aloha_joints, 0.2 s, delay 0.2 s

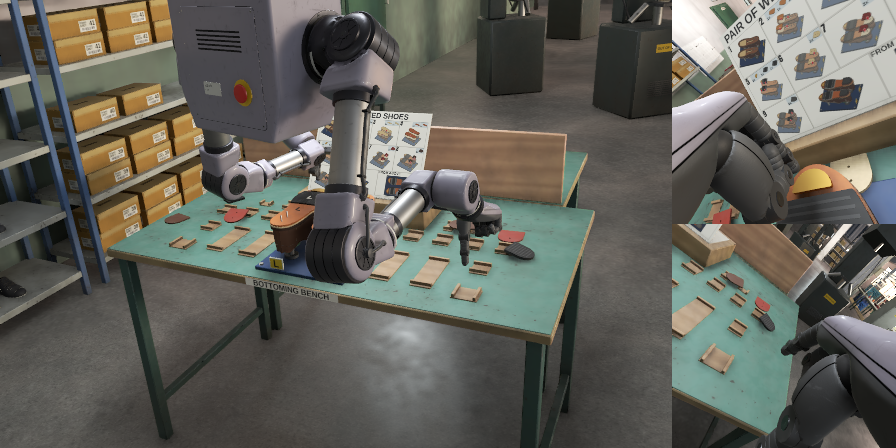R joints -38 15 135 10 -51 0, 307 -289 220, 15 0 -99, 97 18 15, 71, tips 16 -12 123, 26 105 125, 5 44 74, -11 40 66, -27 38 59. L joints 3 10 89 -23 -53 45, 524 408 180, 18 12 -98, -81 -55 -21, 0, tips 22 -44 80, 20 -47 124, 5 -44 75, -11 -40 66, -27 -38 60. Torso joints 662. Base. Camera -795 -938 837, 66 64 -40, 67 -74 -7
[0.055, 0.168, 1.545, -0.397, -0.917, 0.780, 0.00, 0.022, -0.044, 0.080, 0.020, -0.047, 0.124, 0.005, -0.044, 0.075, -0.011, -0.040, 0.066, -0.027, -0.038, 0.060, -0.658, 0.256, 2.357, 0.175, -0.882, -0.003, 0.74, 0.016, -0.012, 0.123, 0.026, 0.105, 0.125, 0.005, 0.044, 0.074, -0.011, 0.040, 0.066, -0.027, 0.038, 0.059, 0.662, 0.000, 0.000, 0.000]

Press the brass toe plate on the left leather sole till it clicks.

[0.008, 0.273, 1.557, -0.063, -0.706, 0.434, 0.00, 0.022, -0.044, 0.080, 0.020, -0.047, 0.125, 0.005, -0.044, 0.074, -0.011, -0.040, 0.066, -0.027, -0.038, 0.060, -0.658, 0.256, 2.357, 0.174, -0.882, -0.002, 0.74, 0.016, -0.012, 0.123, 0.026, 0.105, 0.125, 0.005, 0.044, 0.074, -0.011, 0.040, 0.066, -0.027, 0.037, 0.059, 0.663, 0.000, 0.000, 0.000]
